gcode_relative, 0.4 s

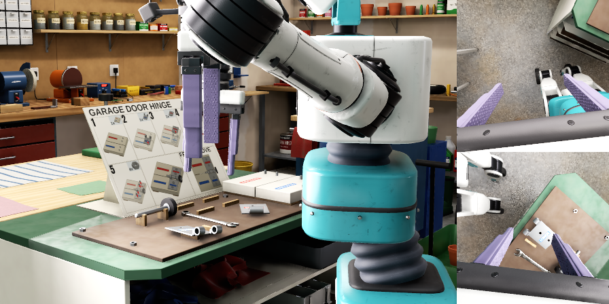R 344 -165 168, 5 8 -100, 100 -2 5, 82. L 280 220 283, 0 0 -100, 0 -100 0, 128. Base. Camera 85 1201 437, 16 -97 -17, -99 -16 0

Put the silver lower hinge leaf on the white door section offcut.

T1 G91 G1 X0.5 Y-8.4 Z-55.9 A-2.0 B-4.4 C35.9 S81.6
